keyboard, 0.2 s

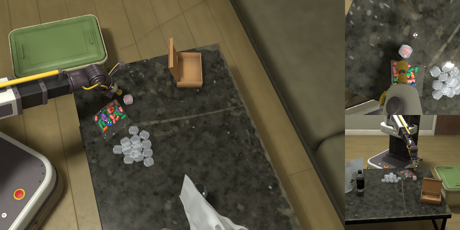R -171 1273 761, 35 91 19, 83 -21 -51, 40. Camera 1359, 3 89 46, 100 -4 0

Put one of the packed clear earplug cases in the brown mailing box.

> d5 f4 w2 k1 j2
